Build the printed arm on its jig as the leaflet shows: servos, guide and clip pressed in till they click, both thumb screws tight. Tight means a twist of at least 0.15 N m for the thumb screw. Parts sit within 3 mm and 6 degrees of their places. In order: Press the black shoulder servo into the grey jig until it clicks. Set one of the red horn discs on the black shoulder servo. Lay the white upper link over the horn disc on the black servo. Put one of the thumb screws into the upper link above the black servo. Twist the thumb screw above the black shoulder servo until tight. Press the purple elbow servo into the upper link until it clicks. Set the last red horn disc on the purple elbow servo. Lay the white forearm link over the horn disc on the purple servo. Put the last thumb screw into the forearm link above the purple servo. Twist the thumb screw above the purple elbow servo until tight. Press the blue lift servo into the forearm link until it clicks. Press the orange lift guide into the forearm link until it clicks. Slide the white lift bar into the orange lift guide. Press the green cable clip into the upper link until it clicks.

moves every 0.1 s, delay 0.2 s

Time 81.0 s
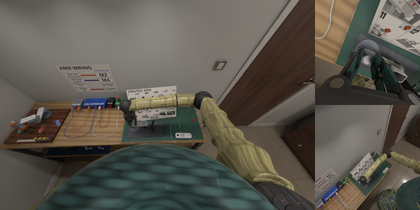C553 R450695350501600500591500541031e569620351 E504552

R500499500500448500500e496482506
R499500500500449501500
R499500500500449501500
R500500500500448500500e495484505
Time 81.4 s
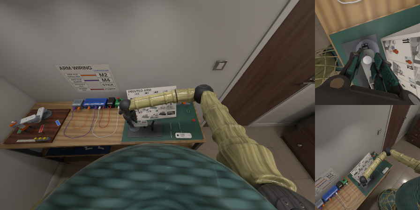C553 R450695350501600499535500594031e568612354 E504552

R500499500499448500500
R500499500499448500500
R500499500500448500500e496484504
R500500499500448501500
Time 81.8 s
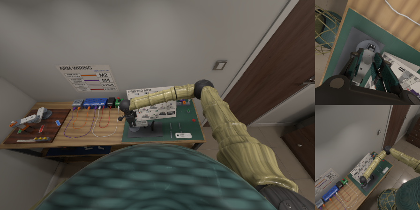C553 R450695350501600499458501591031e565603356 E504552

R500500500500448501500
R500499500500448500500e494486503
R499499500500449500500
R500500500500449500500
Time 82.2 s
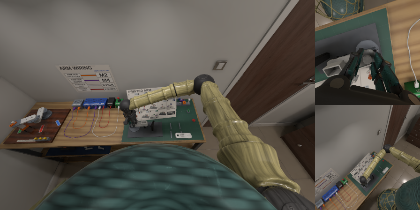C553 R450695350500600500406500534031e563597358 E504552

R500499500500448500500e495488502
R500500500500448500500
R499500500500449500500
R500499500500448500500e495487502
